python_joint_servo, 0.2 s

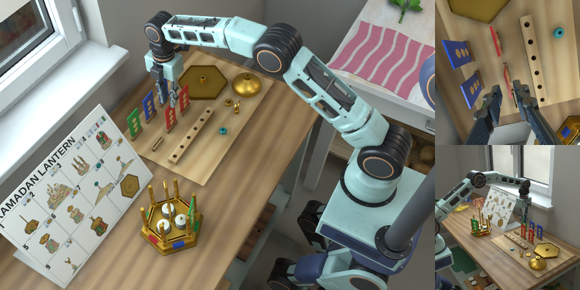R joints -1 53 -4 57 4 70 -93, 676 -5 159, -1 1 -100, -100 -2 1, 24. Torso joints 343. Base. Camera 70 757 1242, 29 -51 -81, -87 -50 1
arm.servo_j([-0.020, 0.926, -0.064, 0.997, 0.064, 1.228, -1.627])
arm.gripper.move(0.024)
torso.move(0.343)
base.move(0.000, 0.000, 0.000)

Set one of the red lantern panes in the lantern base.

arm.servo_j([-0.023, 0.920, -0.065, 1.012, 0.063, 1.210, -1.625])
